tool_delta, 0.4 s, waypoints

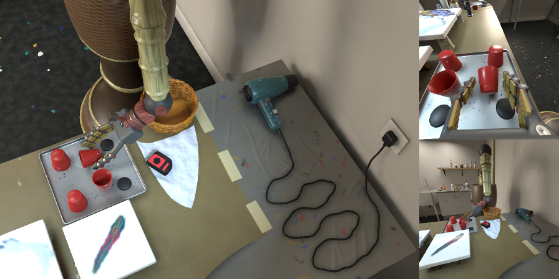R -287 1330 696, -73 61 -32, -39 1 92, 70. Base. Camera 1370, 5 87 49, 100 -5 0

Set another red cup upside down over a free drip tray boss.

R500500501500499500473 B500501500
